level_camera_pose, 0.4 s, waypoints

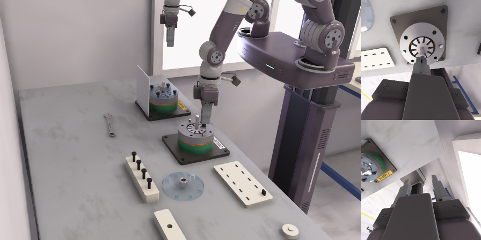R -19 474 1593, 0 100 0, -8 0 100, 56. L 114 571 1073, 0 100 0, -6 0 100, 3. Base. Camera 1527, 3 47 88, 100 -6 0
R495618648500600500492500600056 L528643518500600500494500600003 B500500500

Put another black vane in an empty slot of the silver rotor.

L528645518500600500494500600000
